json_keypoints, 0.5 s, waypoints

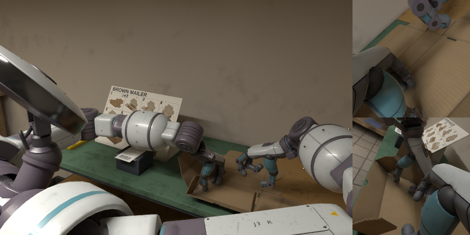R 752 -267 940, -1 11 -99, 13 99 11, 33, tips 24 21 138, 24 95 139, 8 54 93. L 751 -110 863, 0 -1 -100, -99 17 0, 45, tips 21 -25 153, 30 -90 154, 6 -91 154. Base. Camera -108 -528 1470, 77 53 -34, 58 -82 3
{"right": {"points": [753.9, -280.1, 1059.3, 749.0, -292.9, 937.2, 756.0, -241.1, 942.9], "thumb": [24.3, 21.3, 137.6], "index": [23.7, 94.5, 138.7], "middle": [8.3, 54.1, 92.7]}, "left": {"points": [750.9, -108.6, 982.7, 718.5, -104.2, 862.7, 783.0, -115.0, 862.7], "thumb": [20.7, -24.6, 152.8], "index": [30.0, -89.6, 154.1], "middle": [6.0, -91.2, 154.2]}, "base": [0.0, 0.0, 0.000]}

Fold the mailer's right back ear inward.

{"right": {"points": [867.3, -320.4, 1007.9, 861.2, -329.2, 885.4, 880.3, -280.1, 892.5], "thumb": [23.2, 21.3, 137.6], "index": [23.4, 94.4, 138.7], "middle": [8.2, 54.1, 93.4]}, "left": {"points": [751.8, -108.5, 964.9, 718.7, -102.9, 844.8, 786.2, -114.5, 845.1], "thumb": [21.7, -24.5, 153.4], "index": [30.1, -91.5, 154.9], "middle": [6.0, -91.6, 153.8]}, "base": [0.0, 0.1, 0.001]}
